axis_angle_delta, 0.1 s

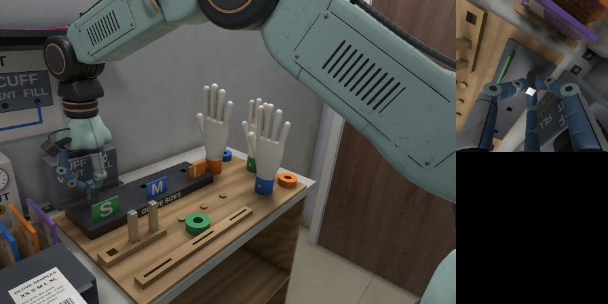R 617 58 86, 0 1 -100, 99 -12 -1, 14, tips 0 -15 146, 13 7 145, -13 7 145. Camera 83 372 424, 50 -77 -40, -82 -57 7

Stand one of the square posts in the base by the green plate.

position: 0.0 0.0 -0.3; rotation: 0.22 -0.98 -0.03 0.1; gripper: 1.9; thumb: 0.0 -0.3 0.0; index: 0.3 0.2 0.0; middle: -0.3 0.2 0.0
